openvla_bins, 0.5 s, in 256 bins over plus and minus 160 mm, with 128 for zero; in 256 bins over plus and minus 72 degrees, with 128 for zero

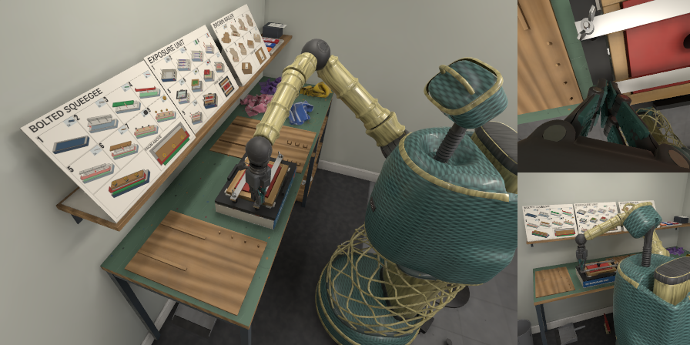R -4 96 1065, -2 74 67, 76 -43 49, 3. Camera 937, 2 -74 -68

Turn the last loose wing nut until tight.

128 127 127 128 128 128 57
